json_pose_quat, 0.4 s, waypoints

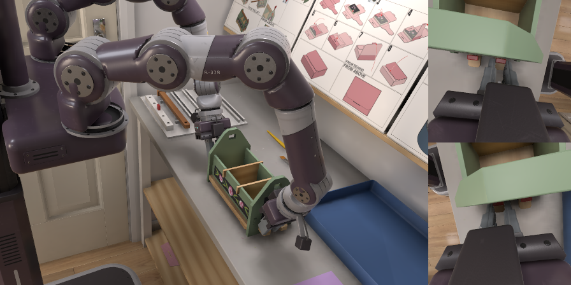R 403 -370 40, 1 45 -89, 100 -4 -1, 19. L 417 -88 40, -4 -46 -89, -100 9 0, 17. Base. Camera -105 -937 734, 43 73 -53, 88 -47 7
{"right": {"position": [0.403, -0.370, 0.040], "rotation": [0.165, -0.702, -0.673, -0.165], "gripper": 0.019}, "left": {"position": [0.417, -0.088, 0.040], "rotation": [0.174, 0.656, -0.716, 0.163], "gripper": 0.017}, "base": [0.000, 0.000, 0.000]}

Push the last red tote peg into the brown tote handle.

{"right": {"position": [0.403, -0.370, 0.039], "rotation": [0.164, -0.702, -0.673, -0.165], "gripper": 0.030}, "left": {"position": [0.417, -0.088, 0.039], "rotation": [0.174, 0.656, -0.716, 0.162], "gripper": 0.030}}
